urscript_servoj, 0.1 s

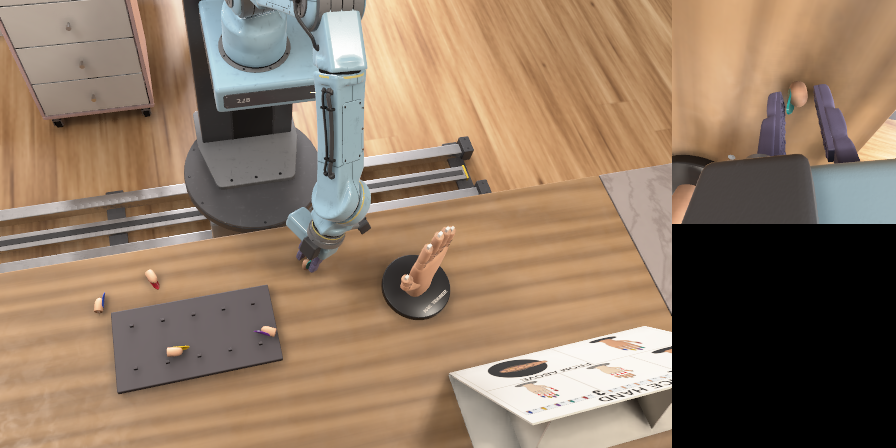R joints -13 49 -10 96 -22 34 69, 632 12 27, 14 -23 -96, -87 -50 -1, 24. Torso joints 499. Base. Camera 1141 -174 1129, -46 20 -87, 23 97 10
servoj([-0.2221, 0.8491, -0.1792, 1.6771, -0.3847, 0.6010, 1.2005])
rq_move(169)
set_torso([0.499])
set_base([0.000, 0.000, 0.0000])

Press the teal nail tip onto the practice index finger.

servoj([-0.2192, 0.8595, -0.1790, 1.6864, -0.3764, 0.5704, 1.2112])
